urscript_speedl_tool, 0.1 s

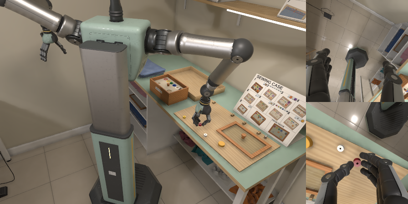R 313 846 1025, -1 100 1, -88 -1 47, 17, tips 0 -17 145, 23 15 146, 0 17 148, -23 15 146. L -639 547 1339, 0 100 1, 65 -1 76, 126, tips 0 76 145, 23 -74 147, 0 -74 147, -23 -74 147. Base. Camera 917, 1 56 83, 100 -2 0

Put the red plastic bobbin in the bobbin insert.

speedl(in_tool([-0.101, 0.084, -0.158, 0.00, 0.00, -0.29]), a=5) # right
rq_move(252) # right
set_thumb([0.000, 0.000, 0.000]) # right
set_index([0.000, 0.000, 0.000]) # right
set_middle([0.000, 0.000, 0.000]) # right
set_ring([0.000, 0.000, 0.000]) # right
speedl(in_tool([0.002, -0.006, 0.001, 0.00, 0.00, 0.00]), a=5) # left
rq_move(0) # left
set_thumb([0.000, 0.000, 0.000]) # left
set_index([0.000, 0.000, 0.000]) # left
set_middle([0.000, 0.000, 0.000]) # left
set_ring([0.000, 0.000, 0.000]) # left
set_base([0.000, 0.000, 0.00])
